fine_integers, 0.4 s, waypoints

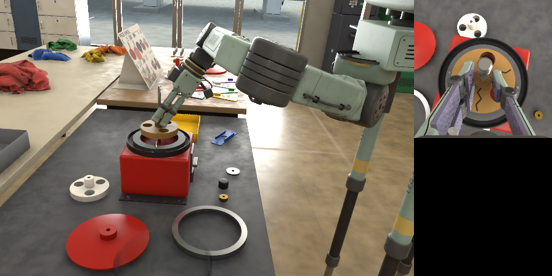R 707 -83 208, 53 11 -84, 21 -98 0, 24. Base. Camera 568 794 554, 1 -91 -42, -100 -4 6
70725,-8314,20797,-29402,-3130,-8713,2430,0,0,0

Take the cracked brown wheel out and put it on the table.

69321,-9738,36182,-29382,-3142,-8728,100,-3,-4,0
